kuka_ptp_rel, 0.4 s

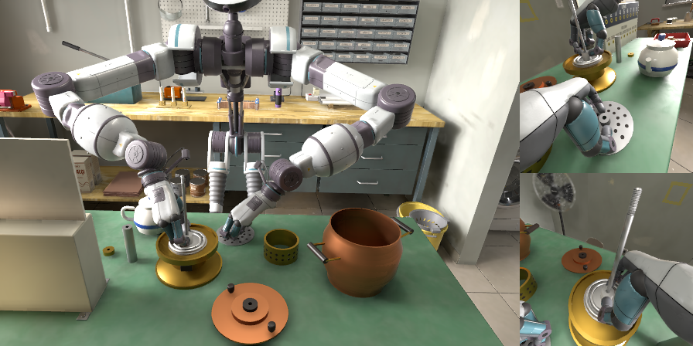R joints 98 50 -94 106 50 -42 74, 749 -92 911, -3 38 -92, 100 9 1, 11, tips 24 35 133, 26 78 136, 8 56 78. L joints 96 48 -105 111 64 -27 41, 597 27 824, -23 -30 -93, -79 62 0, 18, tips 24 -31 133, 25 -85 135, 8 -54 93. Torso joints 485. Base. Camera 1518 78 1482, -90 2 -43, 1 100 2

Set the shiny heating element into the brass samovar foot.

R: GRIP(13.1)
R: SET_thumb({thumb_x -0.5, thumb_y -3.4, thumb_z 0.8})
R: SET_index({index_x 0.1, index_y 4.3, index_z 1.2})
R: SET_middle({middle_x 0.0, middle_y -1.0, middle_z 1.1})
L: PTP_REL {A1 0.02, A2 -0.02, A3 0.00, A4 -0.03, A5 0.05, A6 0.00, A7 -0.03}
L: GRIP(10.7)
L: SET_thumb({thumb_x 0.0, thumb_y -1.0, thumb_z 0.0})
L: SET_index({index_x 0.9, index_y 5.7, index_z 0.1})
